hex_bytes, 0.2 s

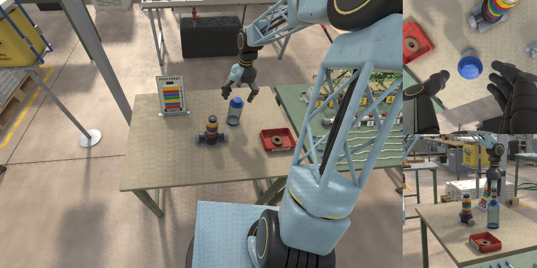R 187 622 678, 0 100 0, -91 0 41, 90, tips 0 -58 176, 30 55 178, 0 55 178, -30 55 178. Camera 827, 0 82 58, 100 0 0

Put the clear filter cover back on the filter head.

80580A95980B81A7FA6FE8008078008007E68008007FC8008007FC800
